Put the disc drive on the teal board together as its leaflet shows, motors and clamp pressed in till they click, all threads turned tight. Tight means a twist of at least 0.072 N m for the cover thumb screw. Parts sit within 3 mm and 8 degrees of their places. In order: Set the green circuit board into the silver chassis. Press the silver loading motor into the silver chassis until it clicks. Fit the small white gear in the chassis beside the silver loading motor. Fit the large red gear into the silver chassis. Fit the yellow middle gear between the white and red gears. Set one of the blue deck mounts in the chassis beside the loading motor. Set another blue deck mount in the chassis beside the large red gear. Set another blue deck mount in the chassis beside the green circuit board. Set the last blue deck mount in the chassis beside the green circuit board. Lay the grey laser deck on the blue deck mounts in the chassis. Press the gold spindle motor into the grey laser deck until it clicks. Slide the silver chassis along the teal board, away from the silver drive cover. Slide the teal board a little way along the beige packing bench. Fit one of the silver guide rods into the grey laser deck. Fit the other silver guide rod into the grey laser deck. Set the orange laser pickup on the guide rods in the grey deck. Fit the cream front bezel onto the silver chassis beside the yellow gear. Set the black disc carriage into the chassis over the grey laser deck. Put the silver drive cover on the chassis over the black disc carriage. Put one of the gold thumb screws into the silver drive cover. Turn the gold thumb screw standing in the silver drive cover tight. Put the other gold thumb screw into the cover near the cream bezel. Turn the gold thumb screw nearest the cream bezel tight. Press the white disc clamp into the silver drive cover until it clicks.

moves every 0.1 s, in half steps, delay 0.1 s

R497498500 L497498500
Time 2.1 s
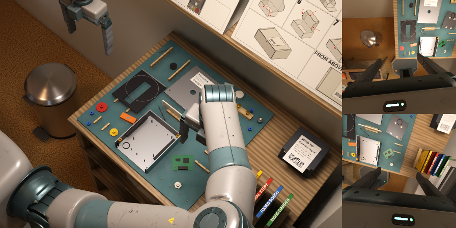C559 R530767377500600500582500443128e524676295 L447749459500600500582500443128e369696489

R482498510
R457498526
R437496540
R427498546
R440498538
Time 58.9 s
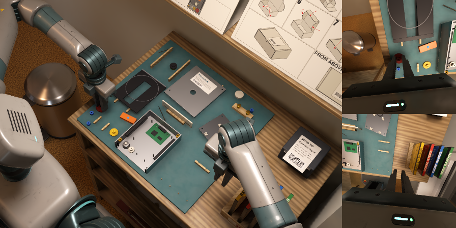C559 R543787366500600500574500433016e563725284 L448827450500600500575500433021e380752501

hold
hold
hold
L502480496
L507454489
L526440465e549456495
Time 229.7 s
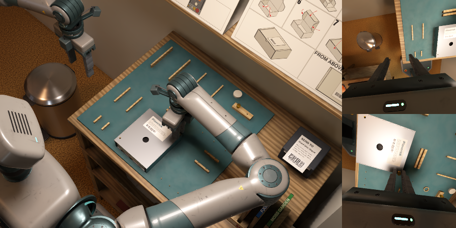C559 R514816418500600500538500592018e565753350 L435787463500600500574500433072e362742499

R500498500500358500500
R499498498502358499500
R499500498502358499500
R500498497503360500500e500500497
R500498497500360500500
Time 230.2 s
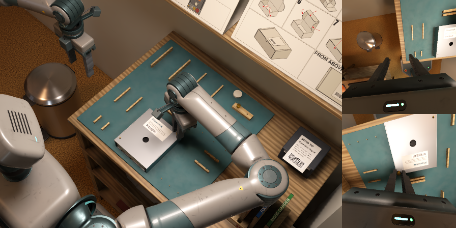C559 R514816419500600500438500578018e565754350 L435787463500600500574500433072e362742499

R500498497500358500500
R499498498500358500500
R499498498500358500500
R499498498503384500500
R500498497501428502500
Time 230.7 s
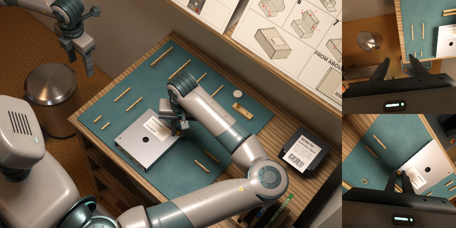C559 R514816419500600500401500485018e565755351 L435787463500600500574500433072e362742499

R500500497500470500500
hold
hold
hold
hold
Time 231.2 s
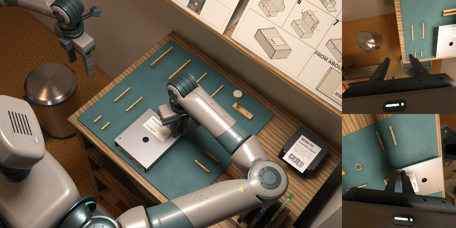C559 R515816419500600500406500465018e565755351 L435787463500600500574500433072e362742499

hold
R500500497
hold
hold
R500498497500500500482
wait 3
R499498498500524500500e502496499
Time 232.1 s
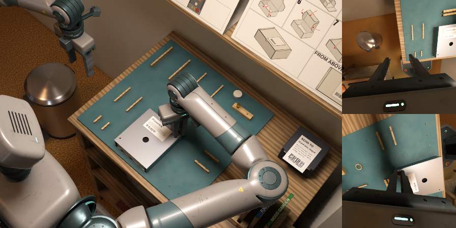C559 R515816418500600500406500465012e565755350 L435787463500600500574500433072e362742499

R499498498500570500500
R499498498500612500500
R500498497500634500500e500498500
R500498497500640500500
R500498497500642500500
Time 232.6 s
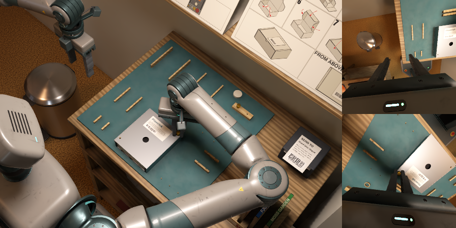C559 R515816418500600500407500537012e565754350 L435787463500600500574500433072e362742499

R500498497500642500500e500494500
R499498498500642500500
R499498498500642500500
R499498498500642500500e500496500 Le503504500
R500498497500642500500
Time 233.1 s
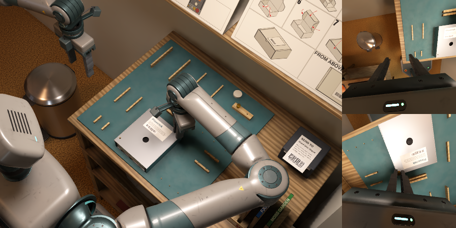C559 R515816418500600500488500599012e565753350 L435787463500600500574500433072e361742499

R500498497501642502500
R500498497501642502500
R500498497501642502500e498496501
R500498497498640501500
R499498498498640501500
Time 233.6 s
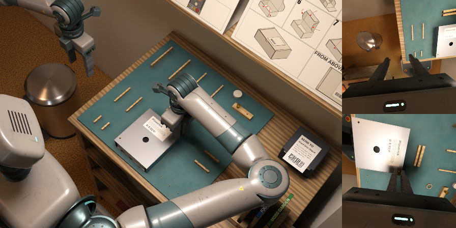C559 R515816418500600501581499559012e565752350 L435787463500600500574500433072e361742499

R499498498498642501500e500490500
R499498498498642501500
R499498498500642500500
R500498497500642500500
R500498497500642500500
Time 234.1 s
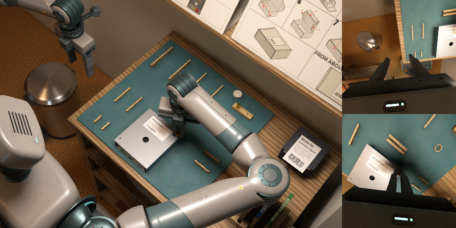C559 R515816418500600500591500459012e565751350 L435787463500600500574500433072e362742499

R500498497500642500500
R500498497500642500500e500494500
R500498497501642502500
R499498498501642502500
R499498498501642502500
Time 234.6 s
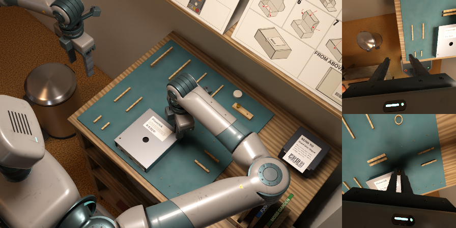C559 R515816418500600500508500400012e565750350 L435787463500600500574500433072e362742499

R499498498500616500500e502496499
R499498498501572502500
hold
hold
hold
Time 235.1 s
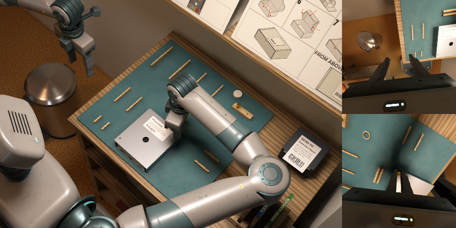C559 R515816418500600500457500410012e565749350 L435787463500600500574500433072e362742499

R500496497500500500500
hold
hold
R500496497500500500510
R499496498500500500506
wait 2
R500500497500474500500
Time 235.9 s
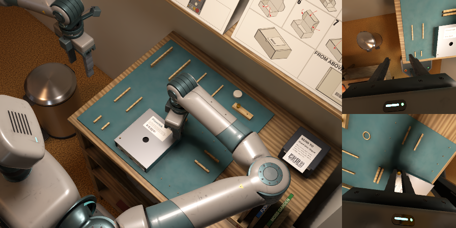C559 R515816419500600500457500410018e565749350 L435787463500600500574500433072e362742499

R500500497500428500500
R500500497500388500500e502506499
R499498498500366500500
R499498498500360500500
R499498498500358500500
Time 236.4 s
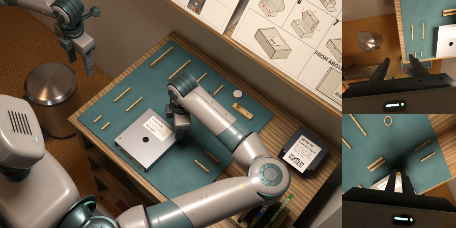C559 R515816418500600500530500405018e565750350 L435787463500600500574500433072e362742499

R500498497502358499500e500504500
R500498497502358499500
R500498497502360499500
R499498498500360500500
R499498498500358500500
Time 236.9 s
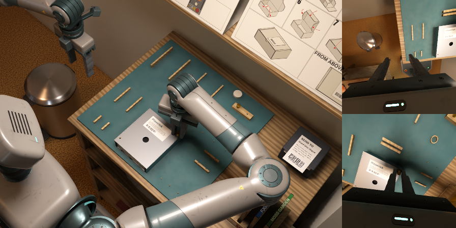C559 R515816418500600500598500479018e565751350 L435787463500600500574500433072e362742499

R499500498500358500500e498502504
R499500498502358499500
R500498497502358499500
R500498497502358499500
R502498499500358500500
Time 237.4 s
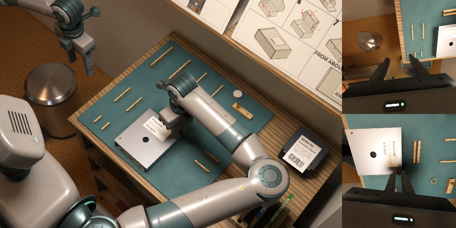C559 R515816418500600500566500576018e565752350 L435787463500600500574500433072e362742499

R500498500500358500500
R499498498502358499500e500502500
R500498497502358499500
R500498497502358499500
R500498497500358500500
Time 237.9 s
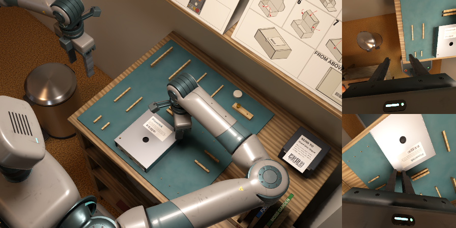C559 R515816418500600500466500594018e565753350 L435787463500600500574500433072e362742499

R499500498500360500500e500506503
R499498498500360500500
R499498498503358500500
R499500498503358500500
R500500497500358500500
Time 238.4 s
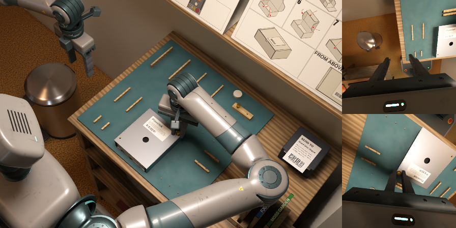C559 R515816418500600500401500516018e565755350 L435787463500600500574500433072e361742499

R500498497500384500500e500500503
R499498498500428500500
hold
hold
hold
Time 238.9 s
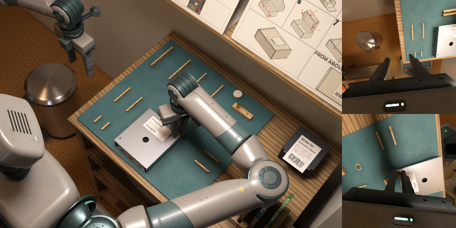C559 R515816418500600500407500464018e565754350 L435787463500600500574500433072e361742499

hold
R500498497500500500482
hold
hold
hold
R500498497500524500500
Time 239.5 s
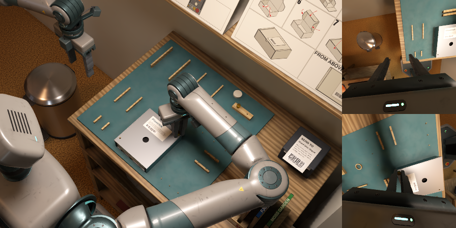C559 R515816418500600500407500464012e565754350 L435787463500600500574500433072e361742499

R500498497500566500500
R500498497500604500500
R500498497500624500500
R500498497500630500500e498494501
R500498497500632500500
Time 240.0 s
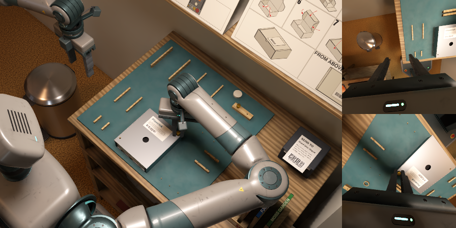C559 R515816418500600500405500533012e565754350 L435787463500600500574500433072e361742499

R500498497500616500500
R499498498500588500500
R499498498498562501500
R499498498498548501500
R499498498500544500500
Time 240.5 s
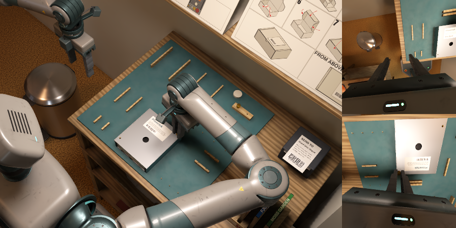C559 R515816418500600500445500583012e565754350 L435787463500600500574500433072e361742499

R499498498500544500500
R499498498500560500500e500494500
R500498497500588500500
R499498498500612500500
R499498498500626500500
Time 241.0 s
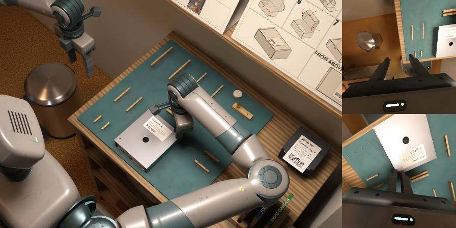C559 R515816418500600500495500600012e565753350 L435787463500600500574500433072e362742499

R499498498500630500500
R499498498498632501500e500492500
R499498498498632501500
R499498498498632501500
R499498498500632500500
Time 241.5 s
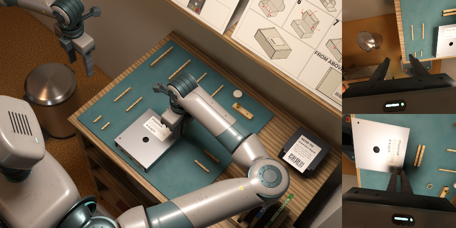C559 R515816418500600500580500559012e565752350 L435787463500600500574500433072e362742499

R499498498500632500500
R499498498500630500500
R499498498500630500500
R499498498501632502500e498494501
R499498498501632502500
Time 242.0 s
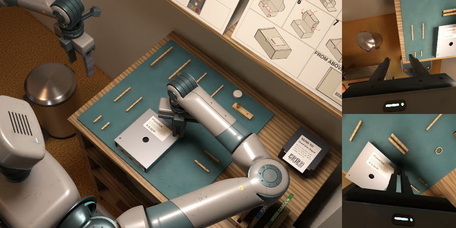C559 R515816418500600500594500466012e565751350 L435787463500600500574500433072e362742499

R499498498501632502500
R499498498501632502500
R500498497501616502500
R500498497501588502500e500494497
R500498497501562502500
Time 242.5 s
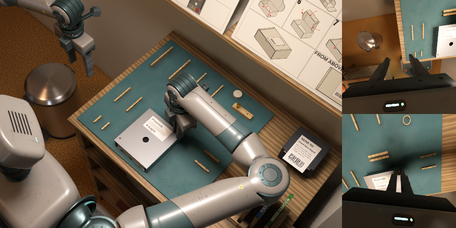C559 R515816418500600500532500405012e565750350 L435787463500600500574500433072e362742499

R500498497500548500500
R500498497500544500500
R499498498500544500500
R500498497500560500500
R500498497500588500500
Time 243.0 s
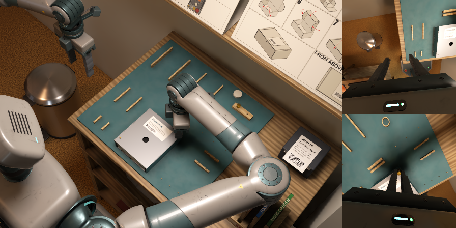C559 R515816418500600500496500400012e565749350 L435787463500600500574500433072e362742499

R500496497500588500500
R500496497500560500500
hold
hold
hold
